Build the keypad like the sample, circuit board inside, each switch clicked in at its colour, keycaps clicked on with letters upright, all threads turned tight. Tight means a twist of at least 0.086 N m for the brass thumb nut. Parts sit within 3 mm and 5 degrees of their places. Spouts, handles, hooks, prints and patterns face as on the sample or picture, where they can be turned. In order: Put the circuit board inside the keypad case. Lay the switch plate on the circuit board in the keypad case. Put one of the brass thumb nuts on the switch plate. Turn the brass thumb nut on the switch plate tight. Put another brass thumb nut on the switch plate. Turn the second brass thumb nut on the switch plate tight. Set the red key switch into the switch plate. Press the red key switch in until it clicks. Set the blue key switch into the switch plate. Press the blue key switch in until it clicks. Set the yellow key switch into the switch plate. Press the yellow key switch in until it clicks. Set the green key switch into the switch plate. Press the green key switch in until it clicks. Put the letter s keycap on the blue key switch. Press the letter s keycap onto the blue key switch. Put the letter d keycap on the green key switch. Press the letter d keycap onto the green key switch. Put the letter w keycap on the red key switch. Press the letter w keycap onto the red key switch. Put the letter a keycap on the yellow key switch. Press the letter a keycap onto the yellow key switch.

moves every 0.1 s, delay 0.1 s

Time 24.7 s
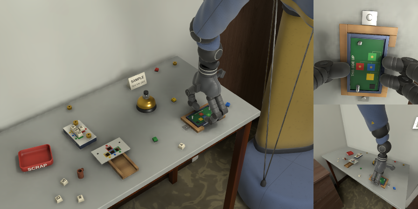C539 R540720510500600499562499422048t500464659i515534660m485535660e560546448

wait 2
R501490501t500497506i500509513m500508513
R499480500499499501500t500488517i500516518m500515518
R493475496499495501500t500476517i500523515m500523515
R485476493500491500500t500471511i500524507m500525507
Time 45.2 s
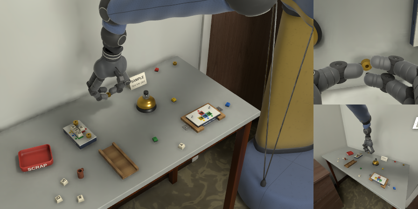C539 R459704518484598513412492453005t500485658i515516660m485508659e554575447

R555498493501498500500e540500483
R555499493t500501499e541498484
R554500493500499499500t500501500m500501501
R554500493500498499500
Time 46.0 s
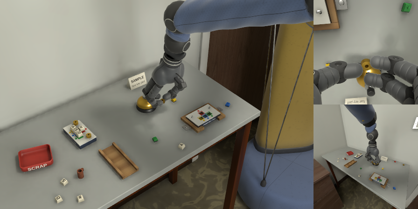C539 R505706511483598513415492448005t500484659i515516660m485508659e592574434

R545517495500499500500
R537515496500499499500
R526513498501499499500
R515506499
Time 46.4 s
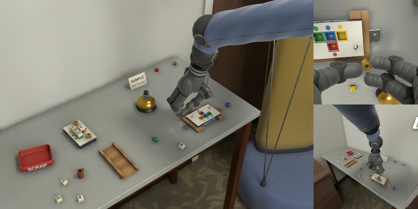C539 R525714508483598513416492447005t500484659i515516660m485508659e610579431

R507502500
hold
hold
hold
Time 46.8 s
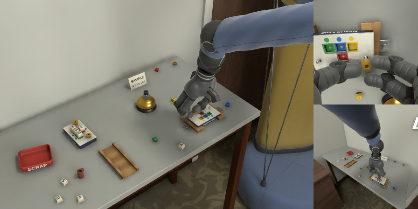C539 R529716508483598514416493446005t500484659i515516660m485508659e615581431

hold
R501499500499500500500
R501500500e496499499
R500503501e496502499
R500505501
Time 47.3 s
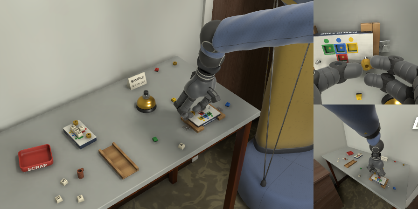C539 R529716507483598513416493446005t500484659i515516660m485508659e614580431

R501504501
R501502501
hold
hold
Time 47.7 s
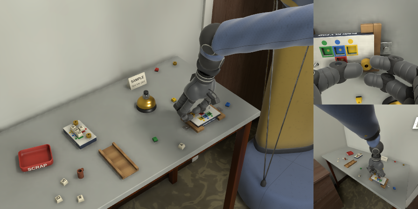C539 R529718508483598513416493446005t500484659i515515660m485508659e614582431

Ri500498499
Rt500501500i500499500
Rt500499500i500501500m500501500
Rt500498500i500502500m500503500
Rt500496500i500504500m500504500
Rt500495500i500505500m500505500
Rt500495499i500505500m500510500
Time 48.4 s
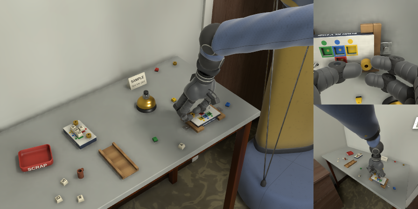C539 R529718508483598513416493446009t500482659i515517660m485510659e614582431

Rt500497499i500502500
Rt500499500m500506501
hold
Rm500501501
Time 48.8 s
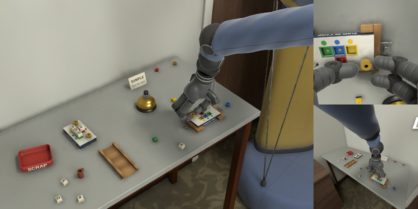C539 R529718508483598513416493446020t500477658i515521660m485519659e614582431

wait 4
R500499501
hold
hold
R501499501
hold
hold
R502498501498500498500
R502498500496500496500
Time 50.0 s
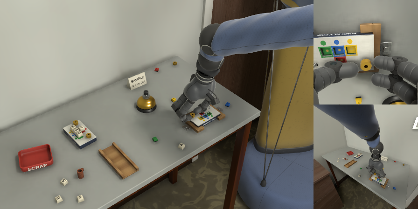C539 R529719508483598513416493446021t500477659i515521660m485520660e614582431

R503499499494500492500
R504499499492500489500
R503499499492500490500
R502498499494500493500
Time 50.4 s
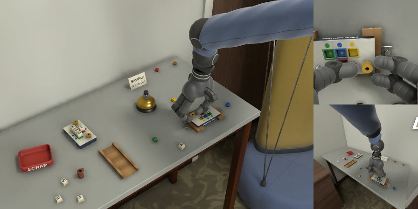C539 R530719507493600505415497447021t500477659i515521660m485520660e598577432

hold
hold
hold
R501499501
